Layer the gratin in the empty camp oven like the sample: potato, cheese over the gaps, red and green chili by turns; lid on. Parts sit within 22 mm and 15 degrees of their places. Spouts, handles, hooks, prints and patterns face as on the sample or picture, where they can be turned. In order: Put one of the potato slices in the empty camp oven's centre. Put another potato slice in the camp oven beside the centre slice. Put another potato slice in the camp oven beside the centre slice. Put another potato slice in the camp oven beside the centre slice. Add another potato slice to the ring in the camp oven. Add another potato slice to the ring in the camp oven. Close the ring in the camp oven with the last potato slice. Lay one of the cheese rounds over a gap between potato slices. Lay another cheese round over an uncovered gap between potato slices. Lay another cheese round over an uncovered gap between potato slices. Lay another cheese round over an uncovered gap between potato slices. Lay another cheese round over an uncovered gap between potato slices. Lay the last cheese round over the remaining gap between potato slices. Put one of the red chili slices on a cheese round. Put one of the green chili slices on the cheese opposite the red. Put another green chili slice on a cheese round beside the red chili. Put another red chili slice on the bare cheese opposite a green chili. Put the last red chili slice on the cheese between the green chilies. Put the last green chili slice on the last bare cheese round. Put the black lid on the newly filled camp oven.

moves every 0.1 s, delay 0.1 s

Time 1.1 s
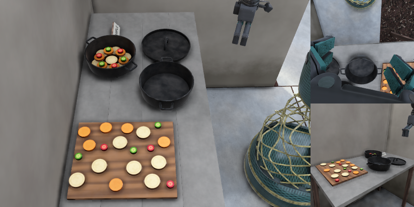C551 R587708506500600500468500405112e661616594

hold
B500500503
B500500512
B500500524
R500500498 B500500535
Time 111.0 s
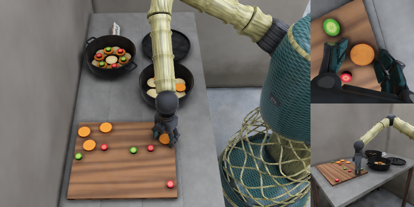C551 R513789440500600500579500439065e511674546

hold
R500498499
R500488500
R500478501
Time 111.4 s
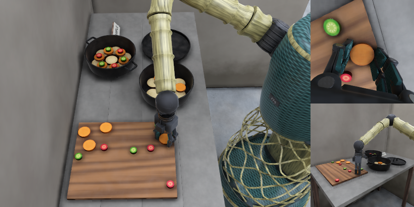C551 R513787440500600500579500439051e512673546

R501474505e507490513
R500476508e507492515
R500486506e504496510
hold
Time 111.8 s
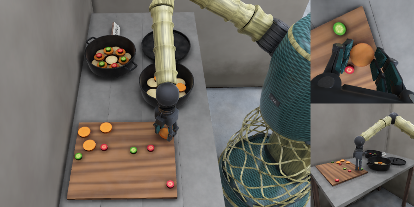C551 R513778442500600500579500439051e515669551

R500500499
hold
hold
hold
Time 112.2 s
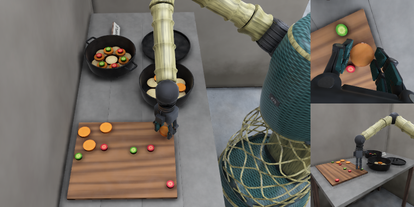C551 R513778442500600500579500439051e514669551

R500491505500499500500
R499481511
R498471523500498500500
R497470533e515496542
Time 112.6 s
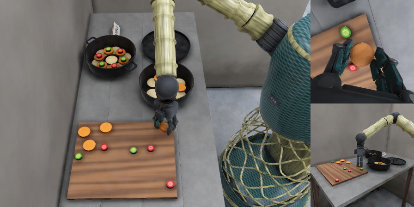C551 R512770448500600500580500440051e518666559

R495478543500497500500e516504550
R494490550501497500500e517510553
R495497551501497499500e518513554
R495500549501497499500e517518550
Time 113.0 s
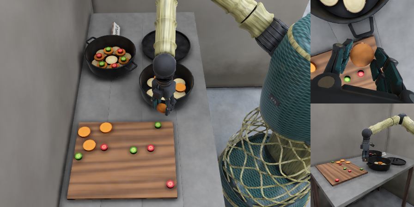C551 R510764468500600500583500444051e525670581

R495500546501498500500
R496501542501498500500
R497501536
R497503532501498500500
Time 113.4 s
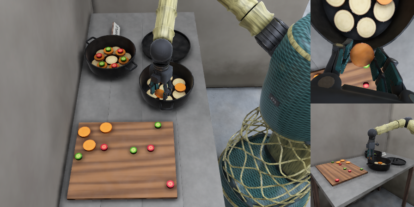C551 R508764486500600500584500446051e533677600

R497504526e512517525
R498506521501499500500
R499507513
R499507507
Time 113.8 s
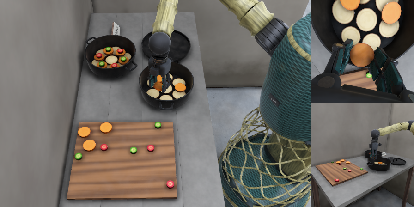C551 R506767496500600500585500448051e537684609

R500505503
hold
hold
hold
hold
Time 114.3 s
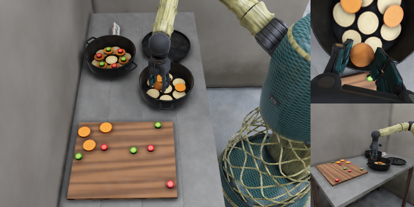C551 R506768496500600500585500448051e537684609

hold
R500507500
R500516500
R500526499
R500531499e492510497
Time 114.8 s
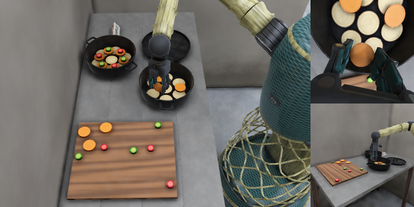C551 R506775496500600500585500448051e536685608

R501526500
R501520500
R501513500
R501509499
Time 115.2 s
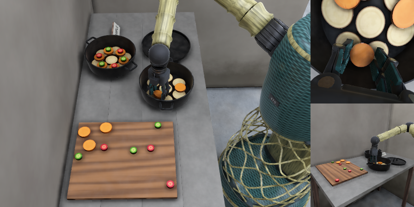C551 R506784496500600501585500448051e533688607

R500504499
R500501500
hold
hold
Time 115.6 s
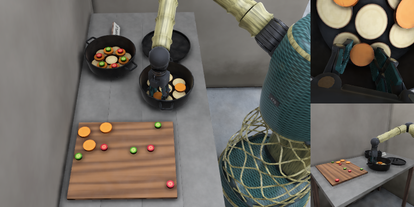C551 R506786496500600500585500448051e533689607

R500500499500499500510
hold
hold
hold
